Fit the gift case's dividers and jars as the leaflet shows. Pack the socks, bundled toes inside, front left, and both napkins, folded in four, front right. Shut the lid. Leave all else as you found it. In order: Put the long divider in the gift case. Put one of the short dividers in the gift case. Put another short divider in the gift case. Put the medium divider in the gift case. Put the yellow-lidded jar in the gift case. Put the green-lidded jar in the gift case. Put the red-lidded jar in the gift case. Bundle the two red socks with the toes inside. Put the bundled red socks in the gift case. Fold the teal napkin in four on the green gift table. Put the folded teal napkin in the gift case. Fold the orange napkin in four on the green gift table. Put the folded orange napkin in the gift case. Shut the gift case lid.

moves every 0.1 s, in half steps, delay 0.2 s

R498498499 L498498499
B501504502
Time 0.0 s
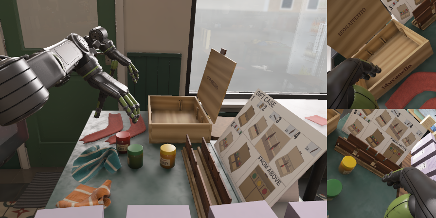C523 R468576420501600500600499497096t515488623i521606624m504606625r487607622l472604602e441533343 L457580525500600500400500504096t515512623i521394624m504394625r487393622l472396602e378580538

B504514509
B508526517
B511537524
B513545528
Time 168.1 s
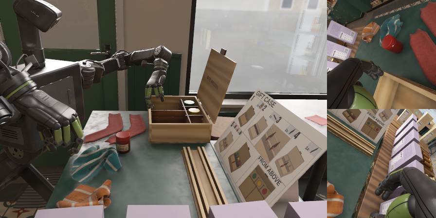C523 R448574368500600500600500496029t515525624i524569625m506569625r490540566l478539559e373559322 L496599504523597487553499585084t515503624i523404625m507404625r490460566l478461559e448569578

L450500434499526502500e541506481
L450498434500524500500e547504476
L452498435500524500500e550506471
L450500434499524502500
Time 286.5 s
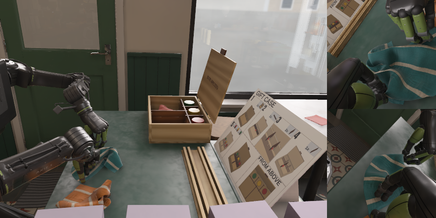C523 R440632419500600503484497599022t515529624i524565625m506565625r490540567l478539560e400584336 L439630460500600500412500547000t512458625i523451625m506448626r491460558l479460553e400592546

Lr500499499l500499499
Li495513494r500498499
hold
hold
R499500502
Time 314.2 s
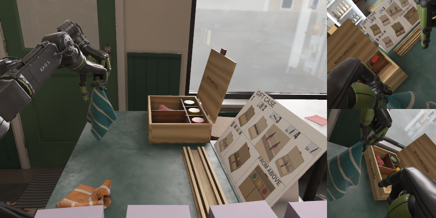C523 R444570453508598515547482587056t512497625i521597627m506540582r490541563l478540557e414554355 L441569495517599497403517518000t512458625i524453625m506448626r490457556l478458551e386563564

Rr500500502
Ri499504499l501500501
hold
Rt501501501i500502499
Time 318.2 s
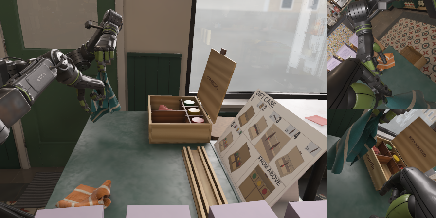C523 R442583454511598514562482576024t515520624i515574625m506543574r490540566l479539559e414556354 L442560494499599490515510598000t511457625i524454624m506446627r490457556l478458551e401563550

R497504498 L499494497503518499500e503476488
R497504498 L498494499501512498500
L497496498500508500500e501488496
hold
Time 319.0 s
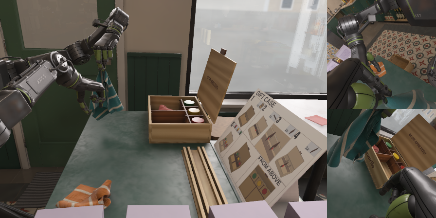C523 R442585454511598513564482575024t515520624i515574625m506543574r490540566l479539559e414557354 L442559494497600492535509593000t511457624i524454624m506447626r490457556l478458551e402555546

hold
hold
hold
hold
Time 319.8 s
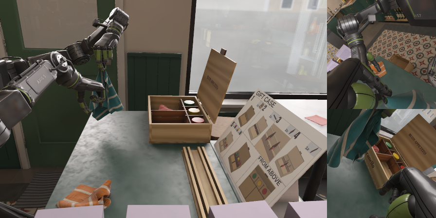C523 R442585454511598513564483575024t515520624i515574625m506543574r490540566l479539559e414557354 L442559494497600492535509593000t511457624i524454624m506447626r490457556l478458551e402555546

hold
hold
hold
hold
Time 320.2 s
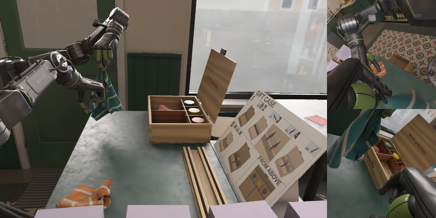C523 R442585454511598513564483575024t515520624i515574625m506543574r490540566l479539559e414557354 L442559494497600492535509593000t511457624i524454624m506447626r490457556l478458551e402555546

hold
hold
hold
hold
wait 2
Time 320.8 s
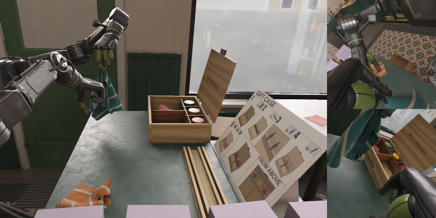C523 R442585454511598513564483575024t515520624i515574625m506543574r490540566l479539559e414557354 L442559494497600492535509593000t511457624i524454624m506447626r490457556l478458551e402555546

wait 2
R499500502502504501500
R501502503505506503500
R501506506510508507500
R505508508513510509500
R503512509514514512500
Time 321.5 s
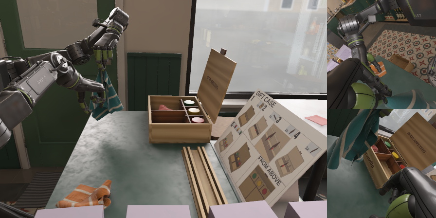C523 R442585455510598515565482573024t515520624i515574625m506543574r490540566l479539559e414557354 L442559494497600492535509593000t511457624i524454624m506447626r490457556l478458551e402555546

R505514510516516513500
R504512512517514511500
R504512512517514511500
R503514509516516513500
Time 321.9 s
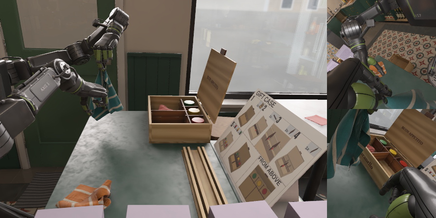C523 R444588458503596526575480563024t515520624i515574625m506543574r490540566l479539559e415561354 L442559494497600492535509593000t511457624i524454624m506447626r490457556l478458551e402555546

R503514509516516513500
R504512512517516514500e502514501
R504512512517514511500e502518501
R505514510517514511500e502526501
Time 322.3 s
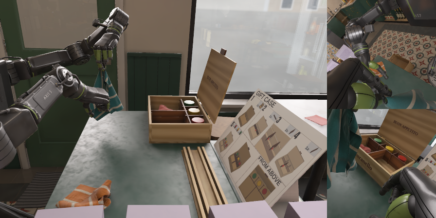C523 R445592461498592538584481551024t515520624i515574625m506543574r490540566l479539559e416566354 L442559494497600492535509593000t511457624i524454624m506447626r490457556l478458551e402555546

R503516509517516514500
R503514509516516513500
R504512512517516511500
R504514512517516511500
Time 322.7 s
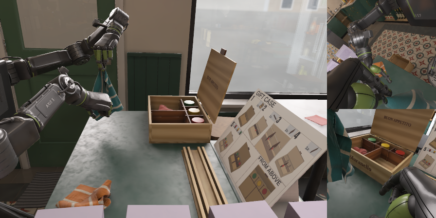C523 R446595464494586550591484539024t515520624i515574625m506543574r490540566l479539559e416571354 L442559494497600492535509593000t511457624i524454624m506447626r490457556l478458551e402555546

R502516511516514513500
R502514511516514513500
R505514510518516512500
R504514512518516512500
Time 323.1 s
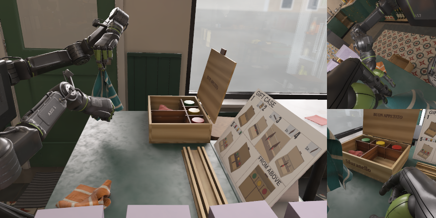C523 R447598467492579561596488527024t515520624i515574625m506543574r490540566l479539559e416577356 L442559494497600492535509593000t511457624i524454624m506447626r490457556l478458551e402555546

R502514511516516513500
R503514509514514512500
R502512508513512509500
R500508507510510507500
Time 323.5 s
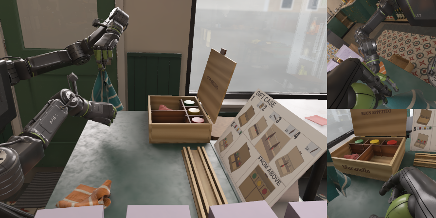C523 R448601470493570571599496514024t515520624i515574625m506543574r490540566l479539559e416584357 L442559494497600492535509593000t511457624i524454624m506447626r490457556l478458551e402555546

R499504504507506504500
hold
hold
R498498499500500500500
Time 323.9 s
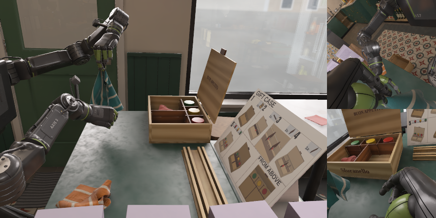C523 R449603472494564576600500508024t515520624i515574625m506543574r490540566l479539559e416589359 L442559494497600492535509593000t511457624i524454624m506447626r490457556l478458551e402555546

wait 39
R497498501503502499500t500505500i500496500
R497500505506504499500
R495502511510506499500t500505500i500495500
R494502517514508500500
R491500521517510499500t501511498i501489498m500500498r500501498l500500499e496532517
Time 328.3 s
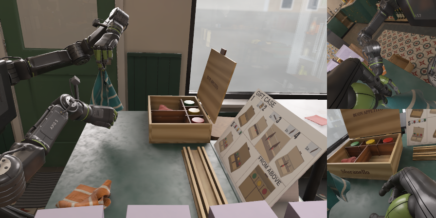C523 R449603473496563578600499506019t515523624i515572625m506543574r490540566l479539559e415591359 L442559494497600492535509593000t511457624i524454624m506447626r490457556l478458551e402555546

R493502522517512499500t500505499i500495499m500500499r500501500l501500500e496534521
R493504522520512499500t500498500i500501500m500500501r500500501l500500501
R492502523520512499500i499505501l500500501
R492502523520512499500
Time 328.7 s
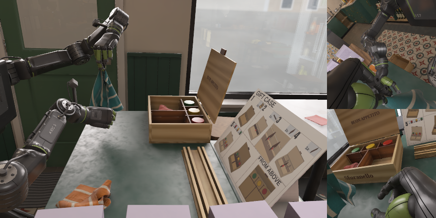C523 R448603477501555584600499500009t516530624i516564624m506543573r490540565l479539559e415597363 L442559494497600492535509593000t511457624i524454624m506447626r490457556l478458551e402555546

R493502522520512499500
R494504520517512499500
R494502517514510500500
R494500513513508499500
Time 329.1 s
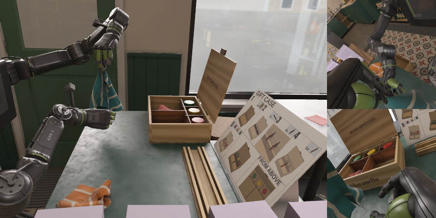C523 R447604483510540591599499490015t515526624i515568625m506543575r490540566l479539560e411609369 L442559494497600492535509593000t511457624i524454624m506447626r490457556l478458551e402555546

R496500507508506498500
R498500503e499502504
hold
hold
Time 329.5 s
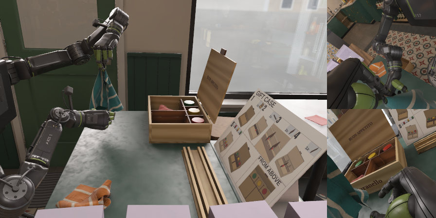C523 R447604486516531594599500483015t515526624i515568625m506543575r490540566l479539560e409616374 L442559494497600492535509593000t511457624i524454624m506447626r490457556l478458551e402555546

L498498499
hold
hold
R498498496
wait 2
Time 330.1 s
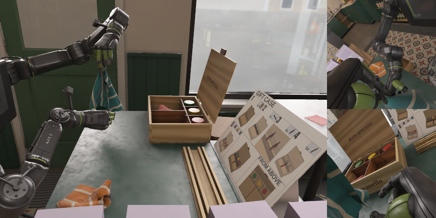C523 R447604487516531594599500483015t515526624i515568625m506543575r490540566l479539560e409615374 L442559494497600492535509593000t511457624i524454624m506447626r490457556l478458551e402555546

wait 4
R497498501
R498498503
R500500507
R501502510
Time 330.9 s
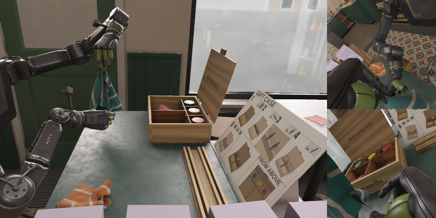C523 R447604487516531594599500483015t515526624i515568625m506543575r490540566l479539560e409615374 L442559494497600492535509593000t511457624i524454624m506447626r490457556l478458551e402555546

R500502514
R499500516
R499502516
R500502514
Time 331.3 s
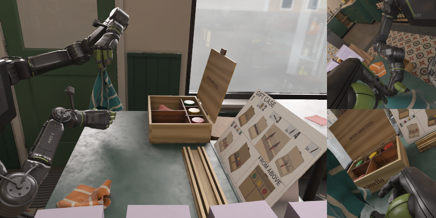C523 R447605490516531594599500483015t515526624i515568625m506543575r490540566l479539560e409616376 L442559494497600492535509593000t511457624i524454624m506447626r490457556l478458551e402555546

R500502514
R501502513
R499500509
R498498503
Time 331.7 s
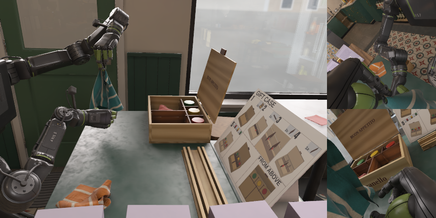C523 R448606493516531594599500483015t515526624i515568625m506543575r490540566l479539560e409617380 L442559494497600492535509593000t511457624i524454624m506447626r490457556l478458551e402555546

hold
hold
R500494500t500504500i500496500
R500490500
R499488502t500504500i500496500
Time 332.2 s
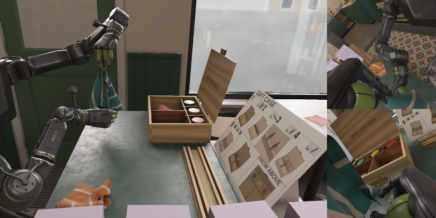C523 R448606495516531594599500483015t515526624i515568625m506543575r490540566l479539560e409617382 L442559494497600492535509593000t511457624i524454624m506447626r490457556l478458551e402555546

R499490502t500503500i500496500
Rt500503500i500496500e507492500
Rt499503500i500495500
Rt500503500i501495500
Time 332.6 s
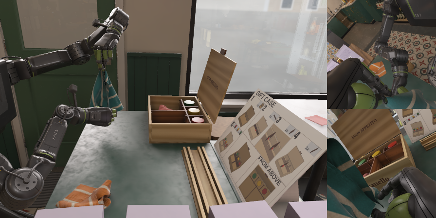C523 R448605495516531594599500483008t515531624i515563625m506543575r490540566l479539560e410616383 L442559494497600492535509593000t511457624i524454624m506447626r490457556l478458551e402555546

Rt500503500i501495500
Rt500503500i500495500
Rt500503500i500495500
Rt500504500i501495500
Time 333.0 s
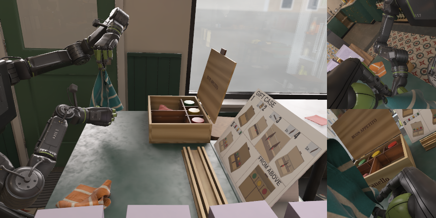C523 R448605495516531594599500483001t515534624i516557625m506543575r490540566l479539560e411615382 L442559494497600492535509593000t511457624i524454624m506447626r490457556l478458551e402555546

Ri501495499
Rt500498500i501494498
Rt500503499
Rt501510497i502490497m500500497r500500498l500500498
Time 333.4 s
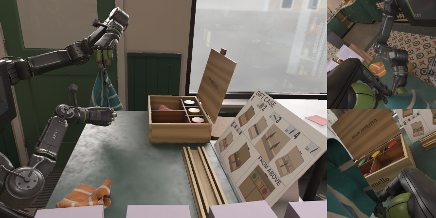C523 R448605495516531594599500483000t515537624i517551625m506543575r490540566l479539560e411615382 L442559494497600492535509593000t511457624i524454624m506447626r490457556l478458551e402555546

Rt502517494i503485494r500500497l501500497
Rt502518494i503483493m500500497
Rt502520493i503483492m500500497r500500497l501501497
Rm500500497r500500497
Rm500500497r500500497l500500498
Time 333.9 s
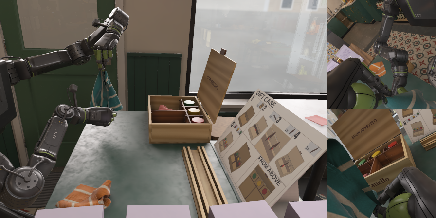C523 R448605495516531594599500483000t515537624i517548624m506543572r490540564l479539557e411615382 L442559494497600492535509593000t511457624i524454624m506447626r490457556l478458551e402555546

Rm500500497r500500497l500500498
Rm500500497l500500498
Ri502482492m500500497r500501497l500501498
Rm500500497l500501498
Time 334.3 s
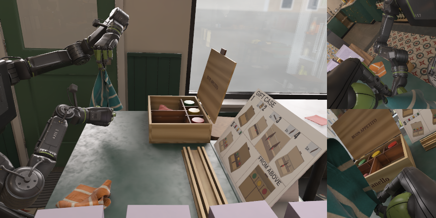C523 R448605495516531594599500483000t513540624i518549625m506543567r491540559l479540554e411615382 L442559494497600492535509593000t511457624i524454624m506447626r490457556l478458551e402555546

Rm500501498
Rt504518494m500501498r499501499l500501499
Rm500501499l500501499
Rr499501499
Rr500502499
R499496494
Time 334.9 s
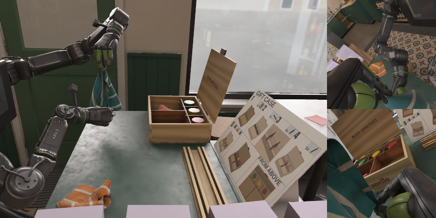C523 R448605495516531594599500483000t513540624i518549625m506544563r490541557l478541551e411615382 L442559494497600492535509593000t511457624i524454624m506447626r490457556l478458551e402555546

R499496487497498501500 L497498498500496500500
R500496478494496501500 L497500498500490500500
R502494468492496502500 L498500499500486500500
R503494462489494502500 L498500499500482500500
R504492457486494503500 L497502501500480500500
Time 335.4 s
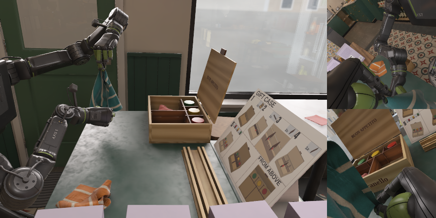C523 R448604493515533593599500484000t512540624i518549625m506545563r490543556l478542551e411614380 L442559494497600491531509594000t511457624i524454624m506447626r490457556l478458551e401556547

R501492458484494502500i503481491e511458457 L497502501500478500500
R500492460484494502500 L498500499500478500500
R499490461486496500500 L498500499500478500500
R499488461486498500500 L497502498500476500500
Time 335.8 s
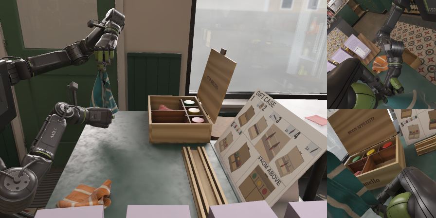C523 R449604484510543590599500489000t512541624i517549625m506545563r490543556l478542551e413607371 L442560494498600491517509598000t511457624i524454624m506447626r490457556l478458551e399557551

R498486463486498500500 L497500498498474499500
R497484465485498497500 L497500498498474499500
R496480466485498497500 L498500499498474499500
R497478465485498497500e504458476 L498500499498476499500
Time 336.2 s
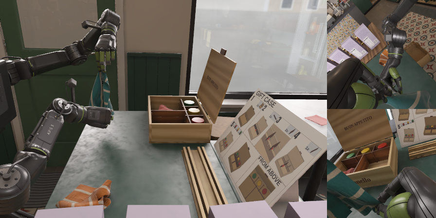C523 R449602476508552585600499491000t512541624i517550625m506545563r490543556l478542551e414600364 L442560494500600491499509600000t511457624i524454624m506447626r490457556l478458551e395558556

R497476467485498497500e504456476 L498500499497474498500m499516491
R497476467485498497500 L496500499497474498500
R496474469487498498500 L496500499497474501500
R497472472485498497500 L497500498497474501500
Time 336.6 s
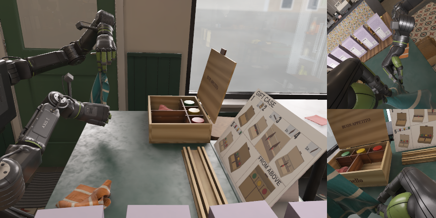C523 R449598468509562578600496492000t512541624i517550625m506545563r490543556l478542551e415591358 L442561494503599489479511597000t511457624i524454624m506447626r490457556l478458551e391559560

R498474475485498497500 L498500499497474498500t507470486
R498474475485498497500 L498500499498472499500e477494516
R498472477483498496500 L497500498498474499500
R498470482483496496500 L497498498498474499500
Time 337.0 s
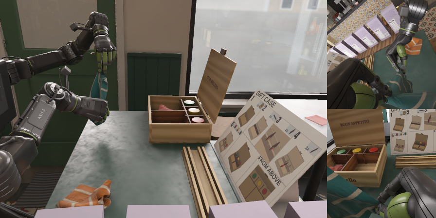C523 R448593462509570571600493494000t511542624i517550625m506545563r490543556l478542551e415584355 L442561494506599488461514591000t511457625i524454624m507446627r490457556l478458551e387560564

R498470482485496497500 L497500501498474499500
R496472481485498497500 L498500499498474499500
R495470482483496496500 L498500499500474500500
R496468483483496496500 L497500498500474500500
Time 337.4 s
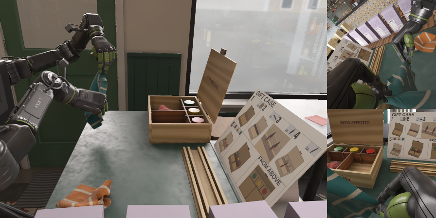C523 R448588457509578562599490498000t511542624i517550625m506545563r490543556l478542551e415577354 L442562494508599488443515581000t512457625i524453624m507446627r490457556l478458551e383558567

R495466485483496496500 L497502498499474497500
R493466486483496496500e501458506 L497502498499474497500
R493466486483496496500 L497500501498474499500
R494464487482494495500 L498500499500474500500
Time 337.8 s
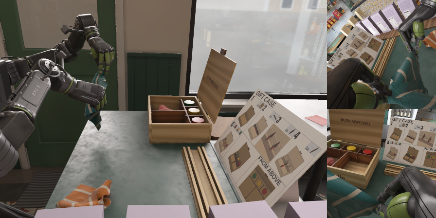C523 R447581453510585552599487502000t511542624i517550625m506545563r490543556l478542551e416569354 L442563494511599489428516568000t512457625i524453624m507446627r490457556l478458551e380558568

R493462488482494495500 L497502498501474498500
R492462490483494496500 L498500496501476498500
R493462493483494496500 L497500498500476500500
R494464494483496496500 L497502498500478500500
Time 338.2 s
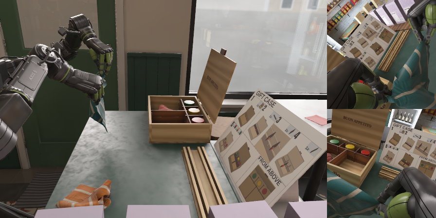C523 R446574450511591540598484508000t511542623i517550625m506545563r490543556l478542551e416561356 L442564494514599491416517552000t512457625i524453625m507446627r490457556l478458551e379556568

R495472497488496497500t506516494 L498500499501482498500
R495480497492498497500 L498498499501488498500
R498488496 L497498498500494500500
R497494498498498499500
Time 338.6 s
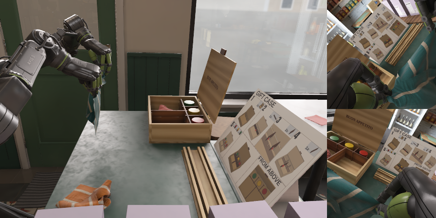C523 R445567449512595530598483513000t511542623i517550625m506545563r490543556l478542551e416554359 L442564494516599494409517538000t512457625i524453625m507446627r490457556l478458551e380554567

hold
R498498499500500500500
hold
hold
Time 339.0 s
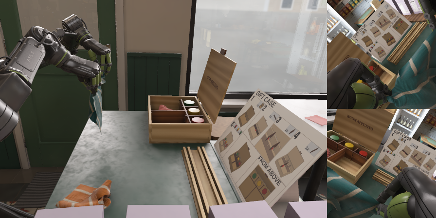C523 R445566449513595528597483514000t511542623i517550625m506545563r490543556l478542551e416553359 L442564494516599494408517535000t512457625i524453625m507446627r490457556l478458551e380554567

hold
hold
hold
hold
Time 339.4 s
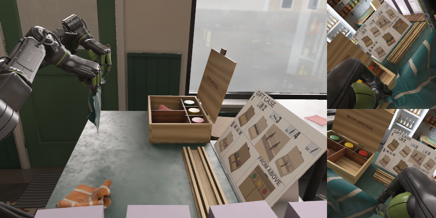C523 R445566449513595528597483514000t511542623i517550625m506545563r490543556l478542551e416553359 L442564494516599494408517535000t512457625i524453625m507446627r490457556l478458551e380554567

hold
L498498499
hold
hold
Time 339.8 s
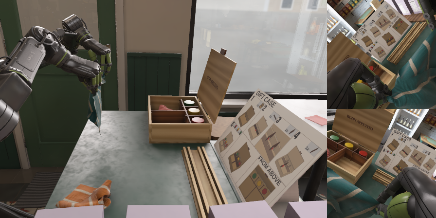C523 R445566449513595528597483514000t511542623i517550625m506545563r490543556l478542551e416553359 L442564494516599494408517535000t512457625i524453625m507446627r490457556l478458551e380554567

hold
hold
hold
hold
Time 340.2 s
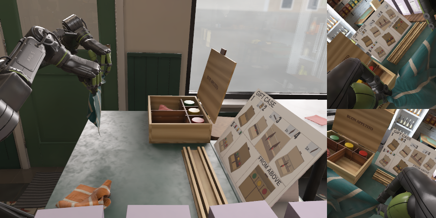C523 R445566449513595528597483514000t511542623i517550625m506545563r490543556l478542551e416553359 L442564494516599494408517535000t512457625i524453625m507446627r490457556l478458551e380554567

hold
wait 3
R498496499 L498502499497498501500
R497492501498500499500 L498506499493496503500
R498488503496500499500 L500510500488496507500
